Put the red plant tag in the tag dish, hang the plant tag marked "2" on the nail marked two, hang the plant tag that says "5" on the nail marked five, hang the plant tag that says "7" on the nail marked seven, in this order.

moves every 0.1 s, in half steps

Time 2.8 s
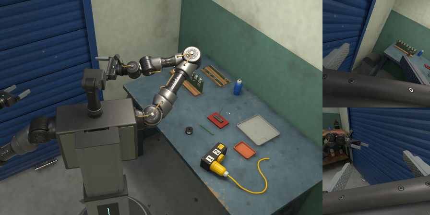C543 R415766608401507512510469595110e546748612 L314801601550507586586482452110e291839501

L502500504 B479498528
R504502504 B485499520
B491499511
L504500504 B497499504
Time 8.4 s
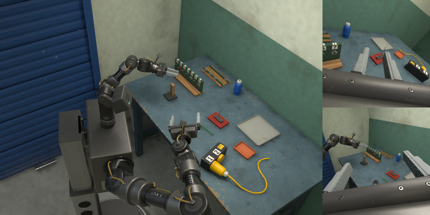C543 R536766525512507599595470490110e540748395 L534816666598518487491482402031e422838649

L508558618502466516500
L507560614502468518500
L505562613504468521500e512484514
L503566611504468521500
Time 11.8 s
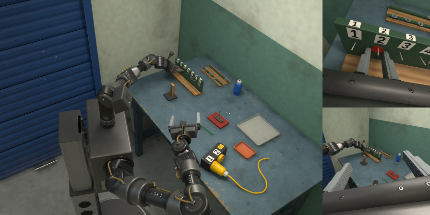C543 R536766525512507599595470490110e540748395 L542862738568558545555500417024e455821659

hold
hold
hold
L498498500
L494496497
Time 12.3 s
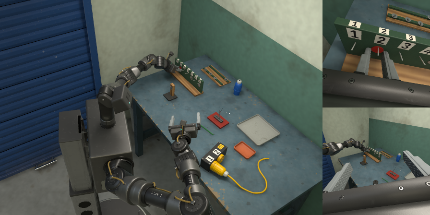C543 R536766525512507599595470490110e540748395 L542862738568558545555500417024e455822659

L489494493
L485490490
L489492491
hold
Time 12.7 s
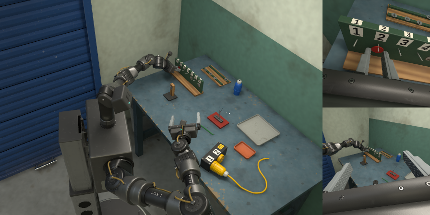C543 R536766525512507599595470490110e540748395 L539861737568558545555500417024e451822659

L500498500
hold
hold
hold
L493494495
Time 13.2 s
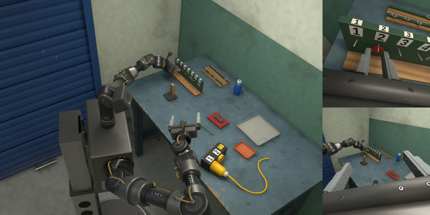C543 R536766525512507599595470490110e540748395 L539861737568558545555500417024e451822659

L485490490
L478486485
L474484483
L472482481e456508499
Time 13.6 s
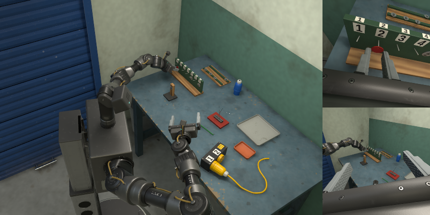C543 R536766525512507599595470490110e540748395 L535858734568558546555500417024e444823659

L472478479
L484460484
L497438488500502500500
L519432476500506498500
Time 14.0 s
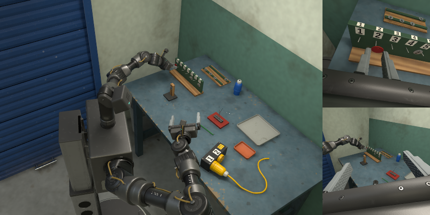C543 R536766525512507599595470490110e540748395 L533850731568557545555500416024e438821660

L537438460502510496500
L555452442502514496500
L567462431501518494500
L576474420501522494500e537516492
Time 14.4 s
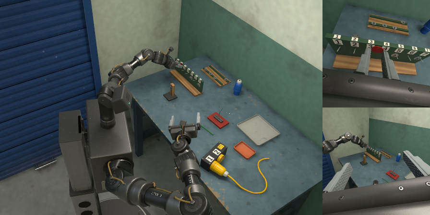C543 R536766525512507599595470490110e540748395 L543841720574555539547500412024e441819661

L583480413501524492500e542524487
L587486408503524492500e548526486
L590484406503524492500e550522486
L590484406503524492500e554520484
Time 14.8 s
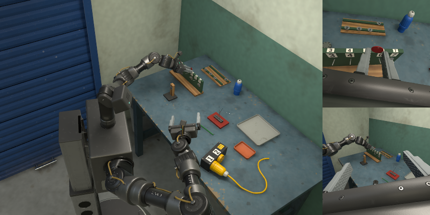C543 R536766525512507599595470490110e540748395 L558838705581551529534500406024e450824658

L587482410503524492500e558518483
L585486409503524492500
L588486406501524492500
L585486407501524494500
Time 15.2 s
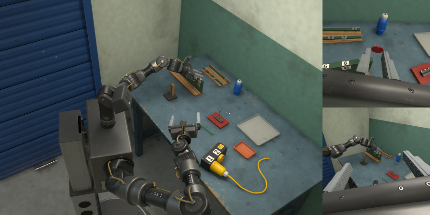C543 R536766525512507599595470490110e540748395 L577835685587546515517500401024e461827655

L586486405501522494500
L582486405503522494500
L582488403502522496500e570506468
L578490402502520498500e573504464
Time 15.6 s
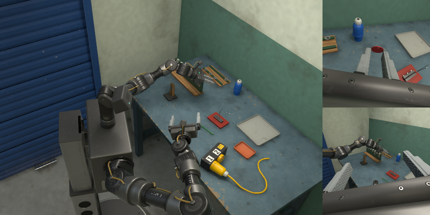C543 R536766525512507599595470490110e540748395 L593833667590544503503501400024e474828650

L578494401502520498500
L574496398502518500500
L571496398502518502500
L567498395502516504500
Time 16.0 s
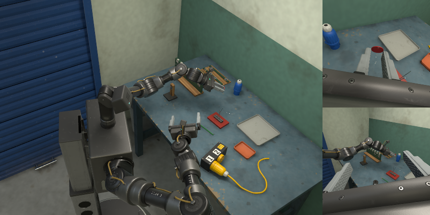C543 R536766525512507599595470490110e540748395 L607832647589544492490502400024e488827643

L563502395503514506500
L559506392503514508500e569490448
L555508392503512510500
L547512393503510512500
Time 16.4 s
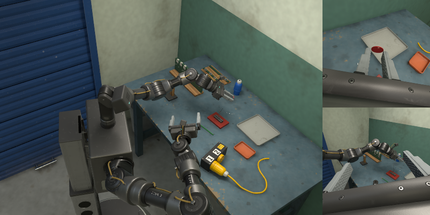C543 R536766525512507599595470490110e540748395 L617833630586548486483503402024e501825634

L540514396502506514500
L532516403502504516500
L527516409502504516500
L520520414504502519500
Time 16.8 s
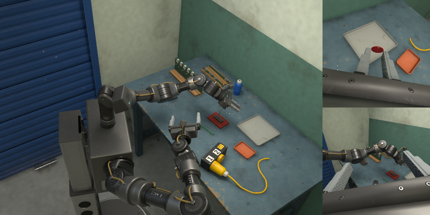C543 R536766525512507599595470490110e540748395 L625836609580558484478503402024e511821624

L516520417504502519500
L511520421504500519500e541484444
L509522427502500518500
L508520428502498516500
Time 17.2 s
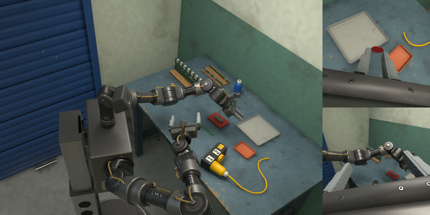C543 R536766525512507599595470490110e540748395 L627841594572568485478502403024e519818614

L508520432502498516500
L508518434504500517500
L508518436504500517500
L507518438502500514500
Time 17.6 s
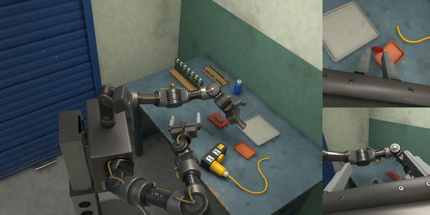C543 R536766525512507599595470490110e540748395 L629844581564575487478501402024e525813605

L507520442502500514500
L506522446503500512500
L506526448503500512500
L505534454503498512500
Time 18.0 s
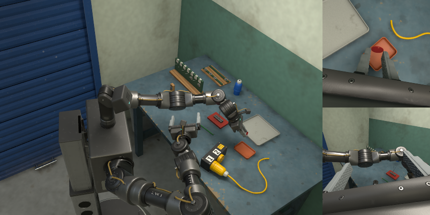C543 R536766525512507599595470490110e540748395 L630848572558580488478501402024e529808595

L507542461501498510500
L504556466501500508500
L503566472501500506500
L502568484
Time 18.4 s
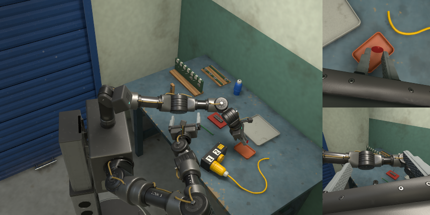C543 R536766525512507599595470490110e540748395 L631860565553584489478500402024e532806586

L501558494e496528485
L500536498
hold
hold
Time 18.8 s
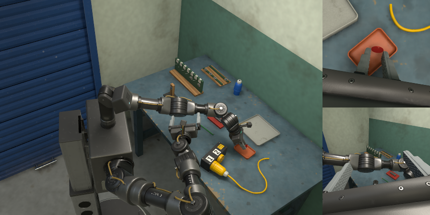C543 R536766525512507599595470490110e540748395 L631866564553584489479501402024e531810584

hold
hold
hold
L504516502500500502500
L507530505500500504500e510474465
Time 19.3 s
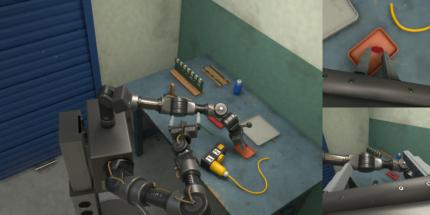C543 R536766525512507599595470490110e540748395 L631867564553584489479501402024e531809583

L511540505502500504500e512466451
L510540503502500504500e504496462
L508534501502500504500e497516475
L502528500502500504500e496526483
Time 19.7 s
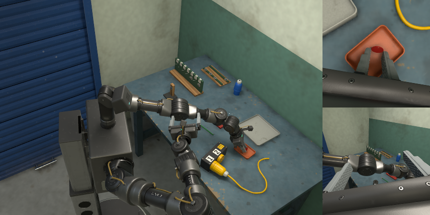C543 R536766525512507599595470490110e540748395 L633875565549586489478500402024e533807576

hold
L500504500502500500510
L500502500500500500505
hold
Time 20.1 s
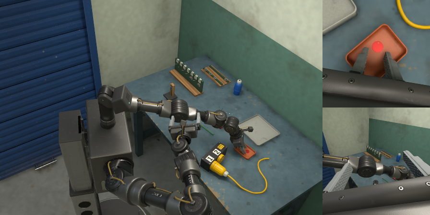C543 R536766525512507599595470490110e540748395 L633876565549586489478500402029e532808575

hold
L502496502
L498476504498498498500e493524523
L489456505499498494500e486538551
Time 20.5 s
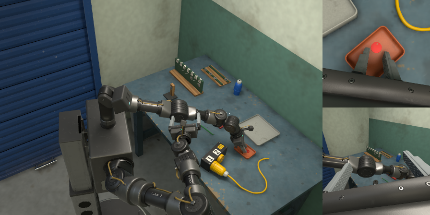C543 R537766525512507599595470490110e540748395 L634873565550586489479500402029e532809576

L479448506499500494500e483540560
L477448507499502494503e485524555
L491456523501498494500
L505462545505492493500
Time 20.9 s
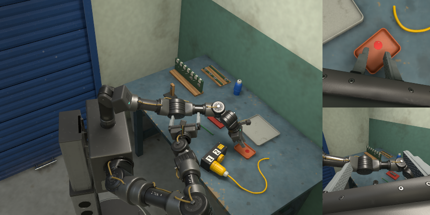C543 R536766525512507599595470490110e540748395 L631864568554583490480502402032e529815586

L516462570507486489500
L519452595510482485500
L518444607512482483500
L515436611512482481500
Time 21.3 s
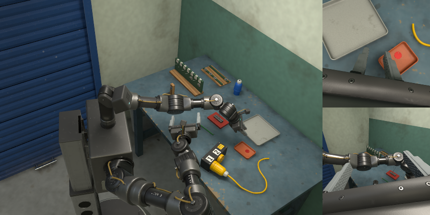C543 R536766525512507599595470490110e540748395 L634855586563578502491510401032e527815595

L509432610513480479500
L501430609513480479500e477510560
L493428608513482479500
L487426607512484481500
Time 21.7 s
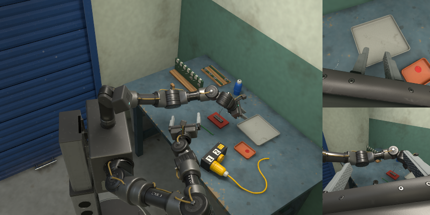C543 R536766525512507599595470490110e540748395 L634841607571568517506518402032e523816607

L481426607512484481500
L474426604512484481500
L466428601512484481500
L458428600510486481500e456508563
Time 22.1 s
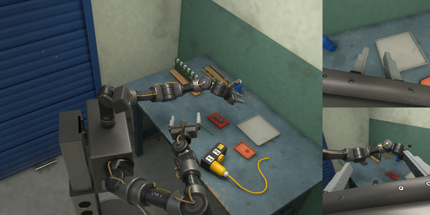C543 R536766525512507599595470490110e540748395 L630829624576559528517524404032e517816619

L450434601510488483500
L444442600508488485500
L436450599508488487500
L430458596505488489500
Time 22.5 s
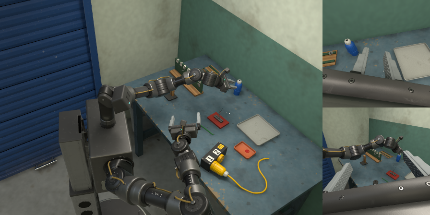C543 R536766525512507599595470490110e540748395 L618816646579548538528527408032e507817632

L422470596503490490500e437516555
L418482595501490492500e433518553
L415498591501492494500e430520548
L413508590498492496500e424520547
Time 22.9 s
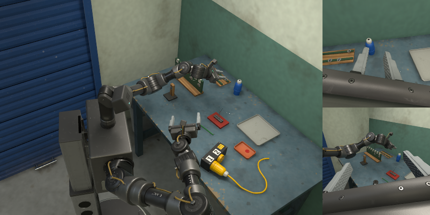C543 R536766525512507599595470490110e540748395 L604813661579544543535526410032e494820642

L411522586494492497500
L412532582492490499500
L412544578490490501500
L415552574490490503500
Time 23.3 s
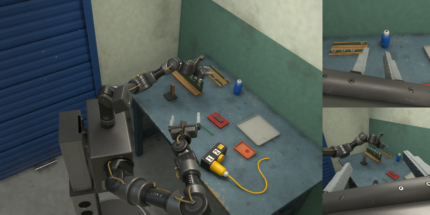C543 R536766525512507599595470490110e540748395 L585820679577545546541521411032e479824650

L415560573488490503500e421518525
L418566567488490503500
L418576563486490502500
L421580559484490502500
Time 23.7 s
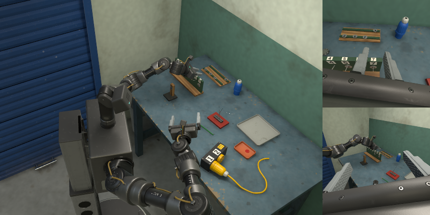C543 R536766525512507599595470490110e540748395 L571831690573550547545515412032e463827654

L423586555482488502500
L425588552481488504500e435518502
L432588544483490504500
L443580536486490502500
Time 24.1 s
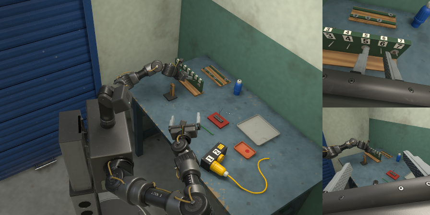C543 R536766525512507599595470490110e540748395 L555850701569557545552505415032e450830655

L457566527488492503500
L470548519490494501500
L490530515494496501500
L509520513
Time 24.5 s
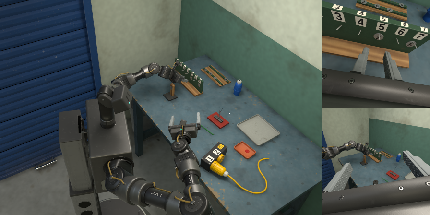C543 R536766525512507599595470490110e540748395 L550858705567560544555500416032e445832655

L521512513
L519510510
L511504507
hold
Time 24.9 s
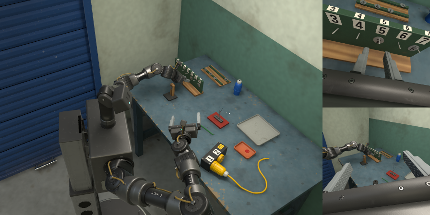C543 R537766525512507599595470490110e540748395 L554860707566560544555500417032e449832655

hold
hold
hold
L511506507502500496500
L522512515505500495500
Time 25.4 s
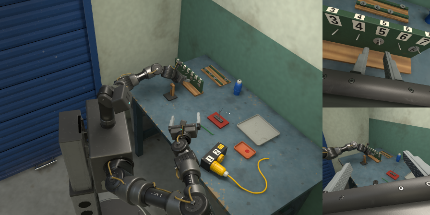C543 R536766525512507599595470490110e540748395 L555861708567559545555500417032e449832654

L528514517
L526508517502500496500
L521504513
L513502508
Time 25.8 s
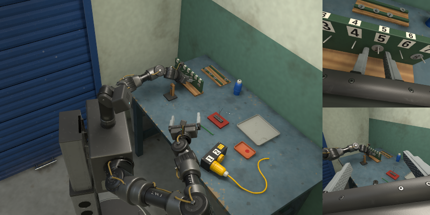C543 R536766525512507599595470490110e540748395 L559862710568557545555500417032e454833653

L505500505
L504498502
hold
hold
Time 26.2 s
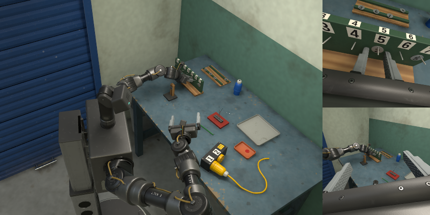C543 R536766525512507599595470490110e540748395 L560862711568557545555500417032e455833653

hold
L500500500500500500489
hold
hold
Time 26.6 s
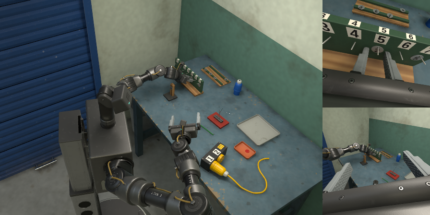C543 R536766525512507599595470490110e540748395 L560862711568557545555500417025e455833653

hold
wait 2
L502500502500500500496
hold
hold
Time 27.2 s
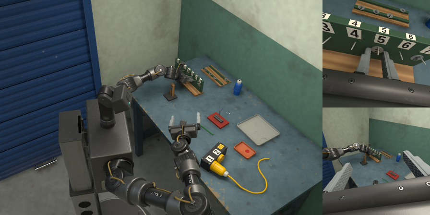C543 R536766525512507599595470490110e540748395 L560862711568557545555500417024e455833653

hold
L496500498
L493498495
L489494493
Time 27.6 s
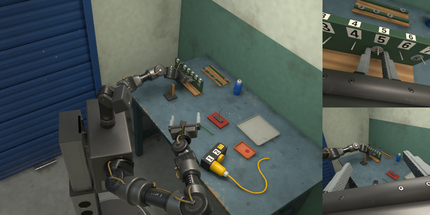C543 R536766525512507599595470490110e540748395 L560862711568557545555500417024e454833653

L487492490e486504500
L489494493e490506499
hold
hold
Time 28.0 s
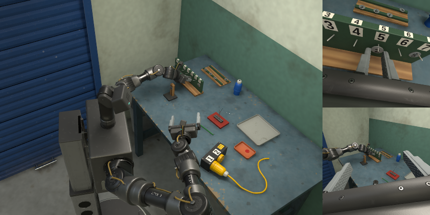C543 R536766525512507599595470490110e540748395 L558861709568557545555500417024e452834653

hold
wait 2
L493496495
L485492490
L478488485
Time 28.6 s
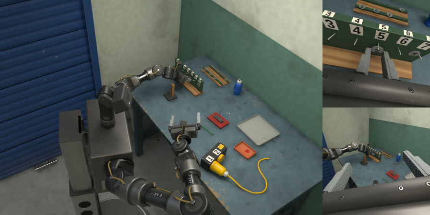C543 R536766525512507599595470490110e540748395 L557861709568557545555500417024e451834653

L473486487
L464484494498500502500
L457482505498500504500
L457486521495500505500
